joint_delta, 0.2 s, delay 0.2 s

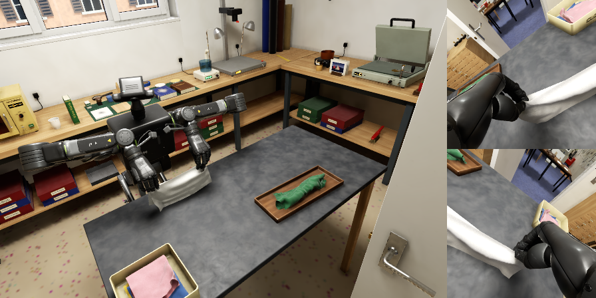R joints 139 46 -104 127 85 -76 84, 438 -122 138, -1 8 -100, 100 0 -1, 0, tips 17 45 124, 23 53 126, 3 48 125, -12 47 121, -27 49 109. L joints 121 39 -83 125 79 -91 87, 437 86 138, -1 -8 -100, -100 0 1, 0, tips 12 -48 121, 22 -55 126, 5 -57 126, -12 -49 121, -28 -50 109. Torso joints 179. Base. Camera 1292 -344 823, -70 47 -54, 59 80 -8

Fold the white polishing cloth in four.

R467483486442498517459500t503531483i495477489m502491495l500500500 L471494486444487522452500t507475486i497520491m500512494r500500500l500500500 B500500500
